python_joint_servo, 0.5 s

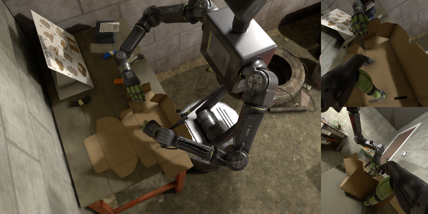R joints 49 49 -66 86 144 -56 -93, 443 -100 864, -1 62 -78, -2 78 62, 94, tips 15 -11 123, 21 96 127, 4 100 125, -12 100 122, -28 100 105. L joints 38 36 -44 98 76 -72 -33, 444 97 816, -6 -5 -100, -26 96 -4, 96, tips 16 11 122, 21 -105 125, 4 -107 125, -12 -107 121, -28 -103 103. Torso joints 395. Base. Camera 613 589 1995, -18 -45 -87, -91 41 -2
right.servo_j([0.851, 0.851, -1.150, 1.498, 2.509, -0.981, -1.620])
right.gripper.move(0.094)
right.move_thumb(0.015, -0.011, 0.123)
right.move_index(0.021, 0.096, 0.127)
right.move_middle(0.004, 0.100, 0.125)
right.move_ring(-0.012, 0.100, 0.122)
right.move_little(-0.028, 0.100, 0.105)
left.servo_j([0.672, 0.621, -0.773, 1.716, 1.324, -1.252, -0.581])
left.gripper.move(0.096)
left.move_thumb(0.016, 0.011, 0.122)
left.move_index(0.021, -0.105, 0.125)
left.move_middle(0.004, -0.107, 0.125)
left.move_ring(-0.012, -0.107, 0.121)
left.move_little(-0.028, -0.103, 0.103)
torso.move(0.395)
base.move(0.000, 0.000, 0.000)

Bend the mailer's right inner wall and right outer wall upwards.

right.servo_j([0.634, 0.738, -0.816, 1.450, 2.609, -1.130, -1.677])
right.gripper.move(0.084)
right.move_thumb(0.016, -0.001, 0.126)
right.move_index(0.021, 0.100, 0.125)
right.move_middle(0.004, 0.100, 0.126)
right.move_ring(-0.012, 0.100, 0.121)
left.servo_j([0.663, 0.614, -0.790, 1.689, 1.316, -1.258, -0.589])
left.gripper.move(0.086)
left.move_thumb(0.016, 0.008, 0.123)
left.move_index(0.021, -0.105, 0.124)
left.move_middle(0.004, -0.100, 0.127)
left.move_little(-0.028, -0.104, 0.102)
torso.move(0.396)
